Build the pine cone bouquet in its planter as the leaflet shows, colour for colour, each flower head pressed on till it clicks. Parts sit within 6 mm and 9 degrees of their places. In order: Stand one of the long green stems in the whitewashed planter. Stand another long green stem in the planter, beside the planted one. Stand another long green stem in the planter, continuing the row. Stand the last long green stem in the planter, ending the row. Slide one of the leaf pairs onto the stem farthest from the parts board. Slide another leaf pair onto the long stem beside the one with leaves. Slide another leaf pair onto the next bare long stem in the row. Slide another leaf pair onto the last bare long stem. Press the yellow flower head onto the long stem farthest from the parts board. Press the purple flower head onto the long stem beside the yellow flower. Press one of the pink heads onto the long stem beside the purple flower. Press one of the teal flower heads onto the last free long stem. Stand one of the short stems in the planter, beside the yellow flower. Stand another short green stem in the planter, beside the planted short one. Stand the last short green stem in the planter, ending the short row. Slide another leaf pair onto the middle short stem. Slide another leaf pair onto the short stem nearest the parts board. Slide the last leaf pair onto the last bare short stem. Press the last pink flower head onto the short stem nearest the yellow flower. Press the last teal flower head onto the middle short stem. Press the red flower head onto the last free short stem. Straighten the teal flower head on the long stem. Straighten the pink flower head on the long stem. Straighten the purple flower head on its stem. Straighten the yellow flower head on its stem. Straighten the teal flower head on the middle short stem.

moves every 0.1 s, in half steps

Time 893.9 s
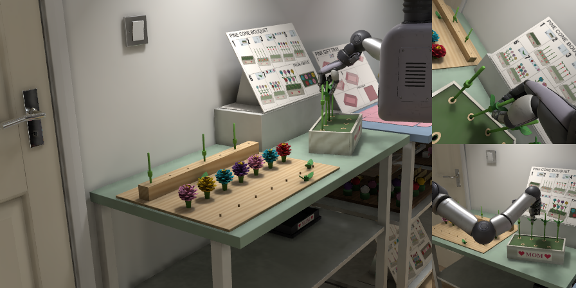C516 R590591718492600497408494538006t512526604i513550606m506538553r492535548e660571657

Rt500497500m500499503r500499505
Ri500504500m500499506
Rm500500503r500500504
Rr500500503
Rm500500502
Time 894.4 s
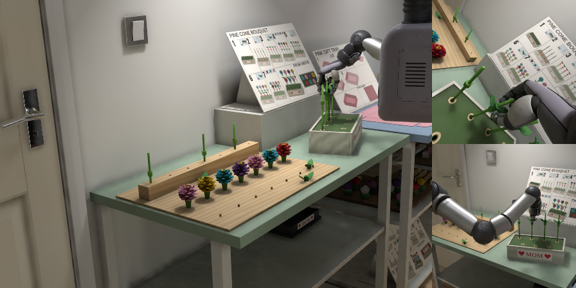C516 R590591718492600497408494538012t512522604i513557606m506537558r492534554e660571657

hold
Rr500500501
Rm500500502
hold
Rm500500502
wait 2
R499486499t500492501i500508500
R499472499e493496507
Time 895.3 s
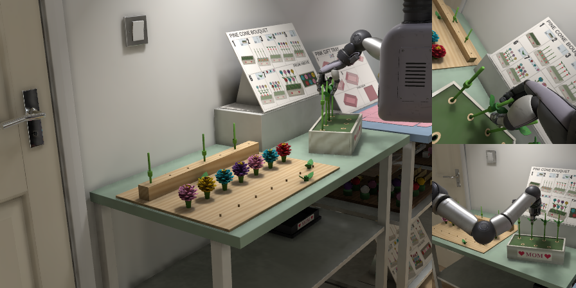C516 R590590718492600497408494538018t512519605i513561606m506536562r492534556e660571657

R499450499t500493500e491492510
R497434495
R489412485
R480402469
R463426440
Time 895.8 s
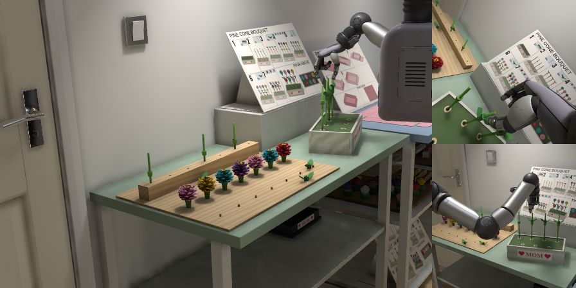C516 R589575715492600497408494538024t512514604i513565606m506536562r492534556e659568661

R449464414500500497500e501500499
R443510395e508518485
R443538390501500496500e513526479
R447560391501500496500e517528475
R452568395501500496500e518524473
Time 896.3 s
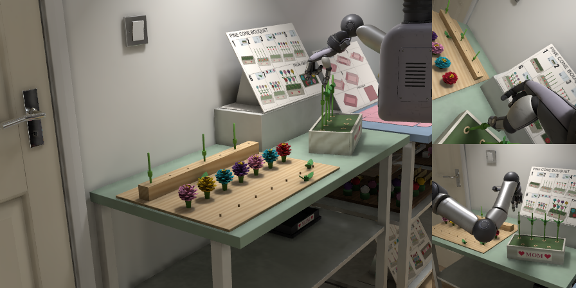C516 R578579694495600498408496539024t512514604i513565606m506536562r492534556e660570658

R456574396501502496500e517522475
R459578396e516518476
R463582397501500496500e512514481
R465584399e512510484
R469586400501500496500e508508488
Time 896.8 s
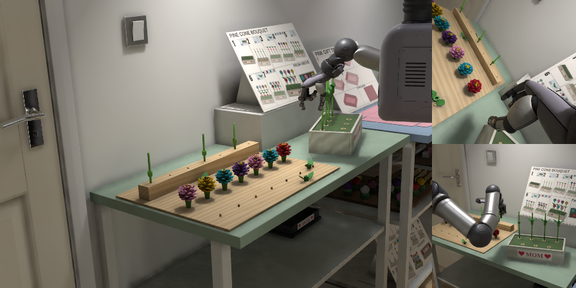C516 R570596673498600499408499539024t512514604i513565606m506536562r492534556e663573654

R472586400e504506493
R475586402e497508497
R478586408501500499500e493512499
R483582423e491516498
R488576441e493518493
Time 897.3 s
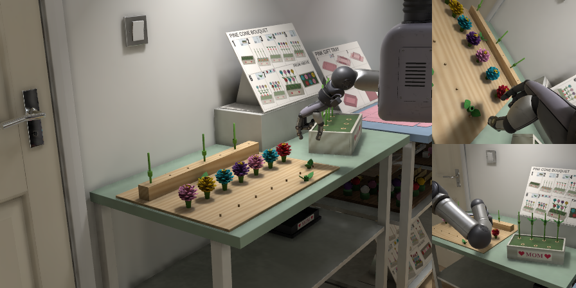C516 R566614655500600500408500540024t512514604i513565606m506536562r492534556e663575653

R494564465e497516492
R496552483e498514490
R498532496e501508493
R499516499e501504496
Re501502499
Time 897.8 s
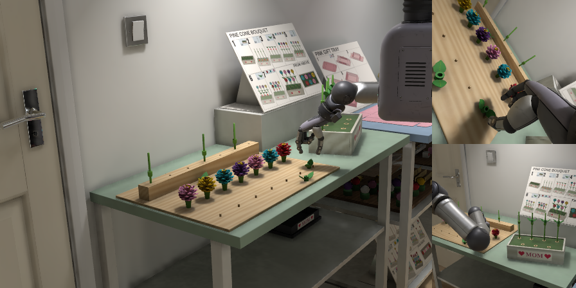C516 R566622652500600500408500540024t512514604i513565606m506536562r492534556e662578652

hold
hold
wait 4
R500522497t500506500i500494500
R500544497499500499500
R500556497i500494500
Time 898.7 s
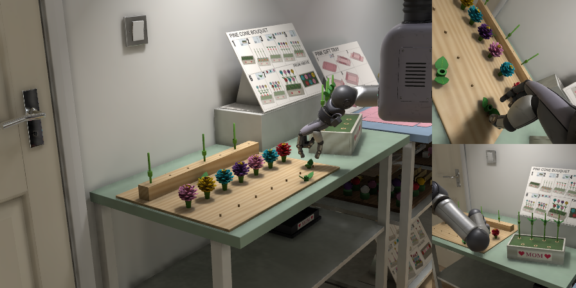C516 R566626652500600500408500540017t512519604i513560606m506536562r492534556e662578651

R500550497t500504500i500493500
R500532497t500504500i500494500
Rt500504500i500493500
Rt500504500i500493500
Rt500504500i501493500
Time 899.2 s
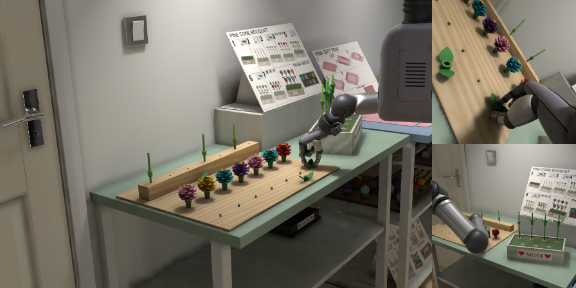C516 R566632651500600499408500540007t512524604i513550606m506536562r492534556e662580650

Rt500504500i501493500
Rt500505500i501493499
Rt500505500i500497499
Rt500504499i501494498
Rt501508497i502490496m500500498r500500498
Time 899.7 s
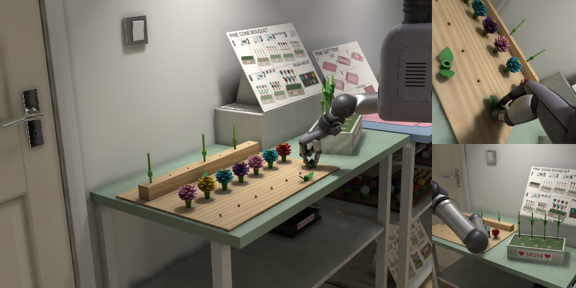C516 R566632651500600499408501540002t513526605i514546606m506536562r492534556e662580650

Rt501509497i502489496m500500497
Rt501507497i501491497r500500497
Rt500505499i500495499m500500497
Rr500500498
Rr500500498
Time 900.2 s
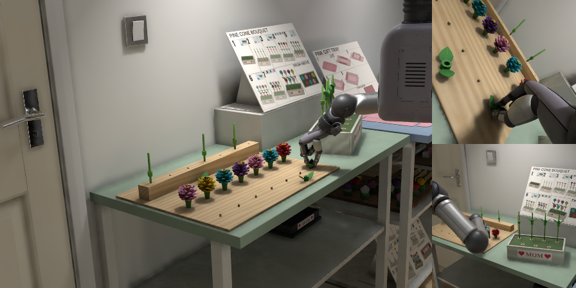C516 R566632651500600499408500540002t512526605i514545606m506536557r492534552e662580650

R499498499t501505499r500501498
R499486499
R497468503e500492506
R494440516e497480519
R489414533e490470529
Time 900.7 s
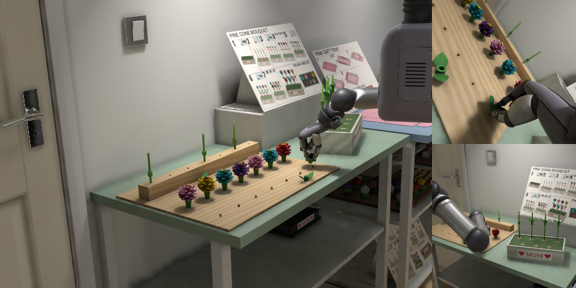C516 R566626653500600499408500540002t513526605i514545606m506536557r492535550e662579651

R486392552e488460537
R485380565e485460538
R490376571e483464533
R494376575e483470531
R501378576e483476525
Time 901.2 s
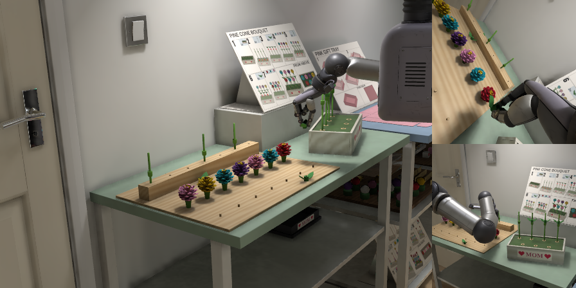C516 R563601667500600499408500540002t513526605i514545606m506536557r492535550e659571658

R507380579
R516384584503498500500
R525388586
R536394589
R549402589t501507498e488486513
